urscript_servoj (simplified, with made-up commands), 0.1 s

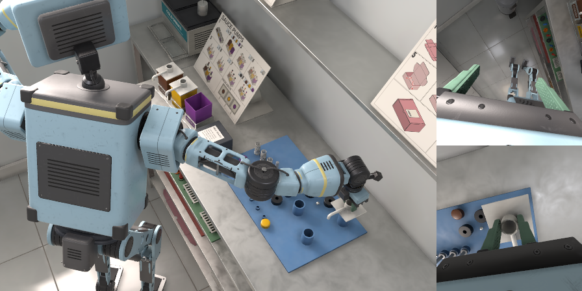R joints 123 112 -100 52 -89 77 -11, 113 -877 128, 9 -12 -99, -76 -65 1, 31. L joints 138 53 -69 118 122 -115 76, 358 243 408, 0 0 -100, 0 -100 0, 110. Torso joints 414. Base. Camera -948 -633 1578, 64 14 -76, 22 -97 1
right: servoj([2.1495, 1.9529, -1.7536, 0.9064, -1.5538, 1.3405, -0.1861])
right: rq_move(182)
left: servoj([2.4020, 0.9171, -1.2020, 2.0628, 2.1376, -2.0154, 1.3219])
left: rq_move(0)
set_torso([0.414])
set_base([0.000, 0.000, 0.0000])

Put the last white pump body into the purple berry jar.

right: servoj([2.1135, 1.9577, -1.6091, 0.9208, -1.6125, 1.4347, -0.1790])
right: rq_move(255)
left: servoj([2.4059, 0.9165, -1.2001, 2.0610, 2.1402, -2.0179, 1.3226])
set_torso([0.412])
set_base([0.000, 0.000, -0.0001])
